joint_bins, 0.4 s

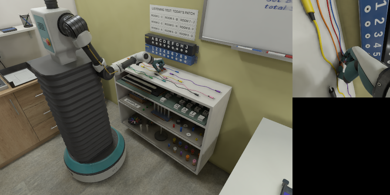R joints 17 3 80 -18 -44 -20, 583 -325 862, 26 -54 -80, 95 29 11, 7, tips 17 31 106, 18 63 107, 6 43 74, -10 40 66, -21 39 59. Torso joints 408. Base. Camera -459 -1155 1549, 58 57 -58, 68 -73 -3

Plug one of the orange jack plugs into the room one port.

128 128 127 128 128 128 1 128 132 128 128 124 128 128 128 128 128 128 128 128 128 128 128 128 128 128
